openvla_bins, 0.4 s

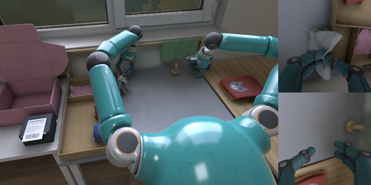R 295 -109 1011, -6 46 89, -18 -88 44, 39, tips 0 -29 146, 12 28 147, -12 28 147. L -88 -108 1056, -30 76 58, -93 -10 -35, 0, tips 0 7 143, 12 -8 145, -12 -7 145. Base. Camera 721, 0 -76 -65

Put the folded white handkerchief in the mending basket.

128 128 128 128 128 128 79 128 128 128 128 128 128 128 128 128 103 139 135 125 118 139 0 128 128 128 128 128 128 128 128 128 128 128 128
